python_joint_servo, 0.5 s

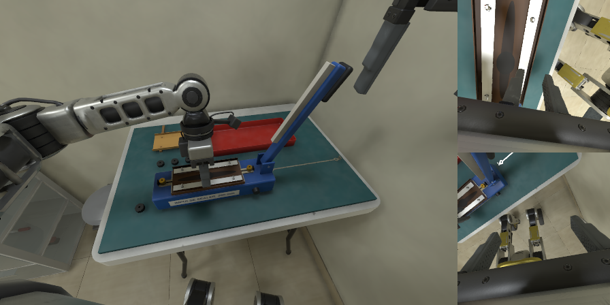R joints 143 44 -110 106 -50 98 -122, 359 -184 397, 0 0 -100, 0 -100 0, 110. L joints 71 37 -75 109 91 -98 1, 359 111 134, -23 -8 -97, -91 -33 24, 30. Torso joints 362. Base. Head 9 47. Camera 119 13 495, 67 11 -73, 16 -99 0
right.servo_j([2.488, 0.766, -1.926, 1.842, -0.878, 1.712, -2.136])
right.gripper.move(0.110)
left.servo_j([1.245, 0.654, -1.310, 1.909, 1.595, -1.711, 0.019])
left.gripper.move(0.030)
torso.move(0.362)
base.move(0.000, 0.000, 0.000)
head.move(0.159, 0.818)

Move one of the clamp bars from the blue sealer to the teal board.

left.servo_j([1.242, 0.632, -1.317, 1.845, 1.576, -1.706, -0.024])
head.move(0.157, 0.816)
